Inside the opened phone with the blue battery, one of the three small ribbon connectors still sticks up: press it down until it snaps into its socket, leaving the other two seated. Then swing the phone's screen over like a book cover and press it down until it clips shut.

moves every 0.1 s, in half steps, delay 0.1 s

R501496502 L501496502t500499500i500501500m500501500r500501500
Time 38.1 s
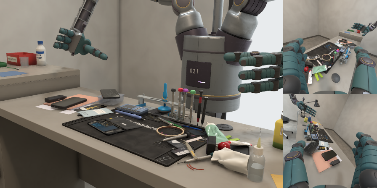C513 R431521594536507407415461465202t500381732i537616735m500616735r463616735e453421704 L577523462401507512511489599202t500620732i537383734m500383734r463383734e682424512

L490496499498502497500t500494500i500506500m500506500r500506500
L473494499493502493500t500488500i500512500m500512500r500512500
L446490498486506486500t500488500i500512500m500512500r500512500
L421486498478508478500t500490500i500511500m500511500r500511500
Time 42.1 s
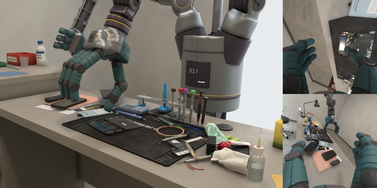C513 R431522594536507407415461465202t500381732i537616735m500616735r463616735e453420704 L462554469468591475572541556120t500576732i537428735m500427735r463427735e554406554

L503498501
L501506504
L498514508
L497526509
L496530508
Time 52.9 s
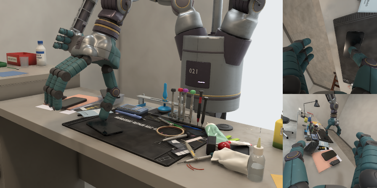C513 R431522594536507407415461465202t500381732i537616735m500616735r463616735e453420704 L455558461469592478575538554151t500593732i537413735m500414735r463414735e551419548

L535408551500500500500t500511501i500487500m500482500r500482500e520414544
L539414554t500516500i500488501m500484500r500484500
L541426557502500499500t500509502i500485500m500492501r500492501
L537436555t500505501m500493500r500493500
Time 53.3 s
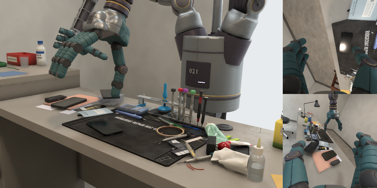C513 R431522594536506407415461465202t500381732i537616735m500616735r463616735e453421704 L462538472466591476574542553197t500613732i537392735m500388735r463388735e557397557

L531452546t500502500i500494499
L523464535t500504499
L515478522
hold
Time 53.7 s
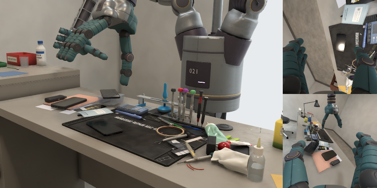C513 R431522594536506407415461465202t500381732i537616735m500616735r463616735e453421704 L467529481466591476574542552202t500618732i537384735m500383735r463383735e563385565

L504496502
hold
L503496501500500500500
hold
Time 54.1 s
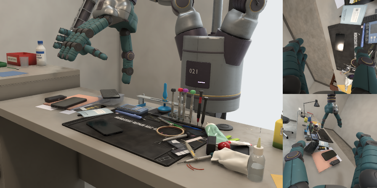C513 R431522594536507407415461465202t500381732i537616735m500616735r463616735e454420704 L468529482467592477575540553202t500620732i537383734m500383735r463383735e563384566

hold
hold
hold
hold
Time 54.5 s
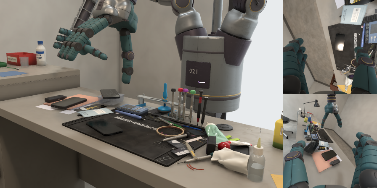C513 R431522594536507407415461465202t500381732i537616735m500616735r463616735e454420704 L468528482467591477575541553202t500620732i537383734m500383735r463383735e563384566

hold
hold
hold
hold
